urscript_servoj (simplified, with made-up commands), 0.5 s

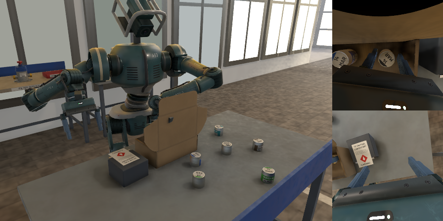R joints 18 65 -2 126 71 -98 21, 406 -341 198, 36 9 -93, 25 -97 1, 110. L joints 84 9 -107 103 59 -78 102, 414 -29 56, 34 1 -94, 0 -100 -1, 56. Torso joints 399. Base. Camera 1292 -418 596, -85 39 -35, 42 91 0
right: servoj([0.3153, 1.1419, -0.0366, 2.2074, 1.2410, -1.7024, 0.3651])
right: rq_move(0)
left: servoj([1.4685, 0.1544, -1.8674, 1.8041, 1.0376, -1.3577, 1.7787])
left: rq_move(126)
set_torso([0.399])
set_base([0.000, 0.000, 0.0000])

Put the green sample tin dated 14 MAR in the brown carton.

right: servoj([0.3158, 1.1400, -0.0365, 2.2078, 1.2394, -1.7039, 0.3650])
left: servoj([1.6657, 0.3772, -1.7364, 2.1259, 1.2161, -1.4949, 1.8008])
left: rq_move(89)
set_base([0.000, 0.000, 0.0001])
